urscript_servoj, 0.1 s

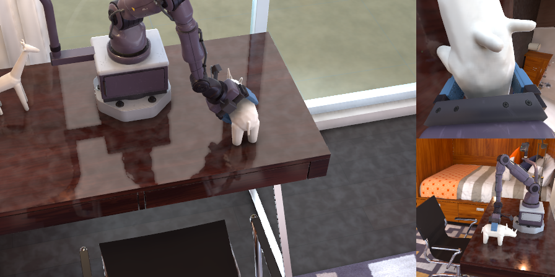R joints -21 45 15 133 125 33 -95, 221 286 84, -1 69 -72, -1 72 69, 84. Camera 1619 -196 1470, -67 18 -72, 25 97 2
servoj([-0.3617, 0.7902, 0.2682, 2.3130, 2.1755, 0.5784, -1.6627])
rq_move(28)

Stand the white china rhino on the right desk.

rq_move(153)
